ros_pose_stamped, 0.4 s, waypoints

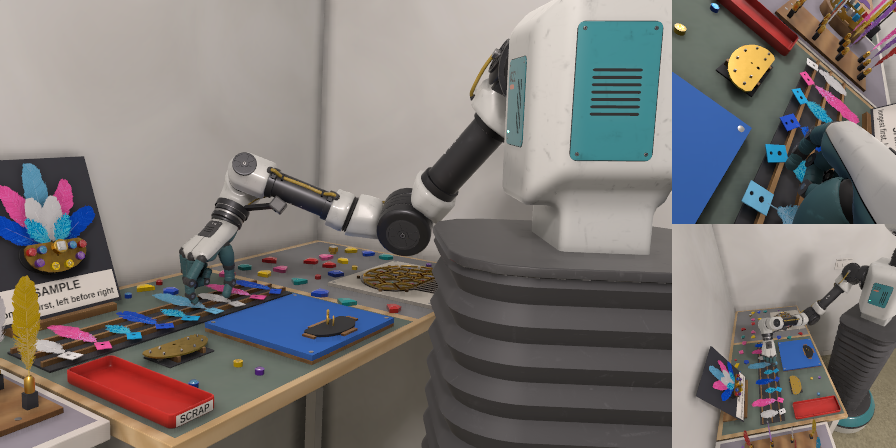R 529 -303 37, 0 0 -100, 56 83 0, 43, tips 15 5 122, 15 83 118, 6 44 75, -10 40 66, -21 39 60. Base. Camera 280 866 391, 2 -98 -18, -100 -3 4
pose: {position: {x: 0.5290, y: -0.3031, z: 0.0375}, orientation: {x: -0.295, y: -0.956, z: -0.002, w: 0.001}}
gripper: {position: 0.0433}
thumb: {thumb_x: 0.0153, thumb_y: 0.0053, thumb_z: 0.1221}
index: {index_x: 0.0154, index_y: 0.0833, index_z: 0.1180}
middle: {middle_x: 0.0060, middle_y: 0.0438, middle_z: 0.0746}
ring: {ring_x: -0.0097, ring_y: 0.0397, ring_z: 0.0662}
little: {little_x: -0.0215, little_y: 0.0389, little_z: 0.0599}
base: {forward: 0.0000, left: 0.0000, turn_left: 0.000}

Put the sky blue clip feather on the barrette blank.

pose: {position: {x: 0.5286, y: -0.3022, z: 0.0216}, orientation: {x: -0.294, y: -0.956, z: -0.001, w: 0.000}}
gripper: {position: 0.0181}
thumb: {thumb_x: 0.0172, thumb_y: 0.0244, thumb_z: 0.1063}
index: {index_x: 0.0166, index_y: 0.0696, index_z: 0.1076}
middle: {middle_x: 0.0060, middle_y: 0.0440, middle_z: 0.0747}
ring: {ring_x: -0.0098, ring_y: 0.0397, ring_z: 0.0660}
little: {little_x: -0.0213, little_y: 0.0389, little_z: 0.0599}
base: {forward: 0.0001, left: 0.0000, turn_left: 0.000}
